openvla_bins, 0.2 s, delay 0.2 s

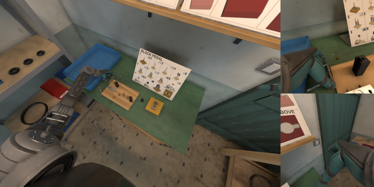R 415 -17 269, 0 -15 99, 100 1 0, 96, tips 15 -12 123, 21 106 124, 4 106 125, -13 107 122. L -282 -142 896, 36 56 75, -44 80 -39, 51, tips 15 -1 125, 15 -90 126, 6 -44 64, -10 -41 57. Base. Head 31 64. Camera 776, 0 -44 -90

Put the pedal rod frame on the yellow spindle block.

128 128 128 128 128 128 255 128 128 128 128 128 128 128 128 128 128 128 128 129 128 127 129 126 128 97 128 128 128 128 128 128 128 127 128 128 126 127 128 128 128 128 128
